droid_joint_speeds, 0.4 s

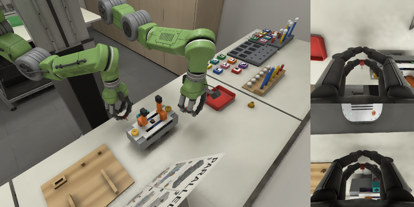R joints -33 -28 63 72 129 136 72, 377 -6 60, 0 0 -100, 0 100 0, 0, tips 18 -5 146, 18 8 146, -18 12 147, -18 -12 147. L joints -2 10 59 31 137 125 -132, 590 180 101, 0 -1 -100, 0 -100 1, 0, tips 18 7 146, 18 -6 146, -18 -12 147, -18 12 147. Torso joints 738. Base. Camera 857 -203 582, -56 45 -69, 66 75 -6

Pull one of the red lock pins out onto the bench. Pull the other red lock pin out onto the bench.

[-0.02, 0.04, -0.27, 0.06, 0.19, -0.29, 0.21, 1.00, 0.000, 0.000, 0.000, 0.000, 0.000, 0.000, 0.000, 0.000, 0.000, 0.000, 0.000, 0.000, 0.15, -0.70, 0.19, 0.41, 0.10, -0.16, -0.06, 1.00, 0.000, 0.000, 0.000, 0.000, 0.000, 0.000, 0.000, 0.000, 0.000, 0.000, 0.000, 0.000, 0.000, 0.000, 0.000, 0.000]
